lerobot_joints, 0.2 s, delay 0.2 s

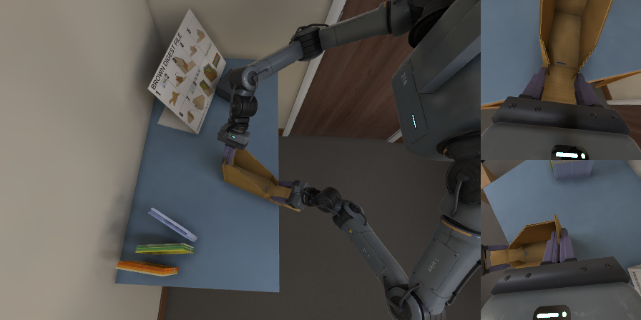R joints 53 12 -55 74 -62 -25 -127, 573 84 992, 23 57 -79, 93 -36 0, 6. L joints 10 52 -79 115 32 -37 -141, 371 146 848, 72 -27 -64, -36 -93 0, 56. Torso joints 518. Base. Camera 529 421 1828, 0 -38 -93, -100 -5 2
{"right_j1.pos": 52.6, "right_j2.pos": 11.6, "right_j3.pos": -55.0, "right_j4.pos": 74.0, "right_j5.pos": -62.2, "right_j6.pos": -25.5, "right_j7.pos": -127.0, "right_grip.pos": 7, "left_j1.pos": 10.1, "left_j2.pos": 51.8, "left_j3.pos": -78.6, "left_j4.pos": 115.5, "left_j5.pos": 32.5, "left_j6.pos": -37.0, "left_j7.pos": -140.9, "left_grip.pos": 60, "t1.pos": 518.2, "forward.pos": 0.0, "left.pos": 0.0, "turn_left.pos": 0.0}

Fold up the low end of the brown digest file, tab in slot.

{"right_j1.pos": 52.1, "right_j2.pos": 11.6, "right_j3.pos": -55.2, "right_j4.pos": 73.9, "right_j5.pos": -61.4, "right_j6.pos": -25.5, "right_j7.pos": -127.5, "right_grip.pos": 0, "left_j1.pos": 10.4, "left_j2.pos": 51.5, "left_j3.pos": -78.4, "left_j4.pos": 115.3, "left_j5.pos": 31.9, "left_j6.pos": -37.2, "left_j7.pos": -140.6, "left_grip.pos": 39, "t1.pos": 517.9, "forward.pos": 0.0, "left.pos": 0.0, "turn_left.pos": 0.0}
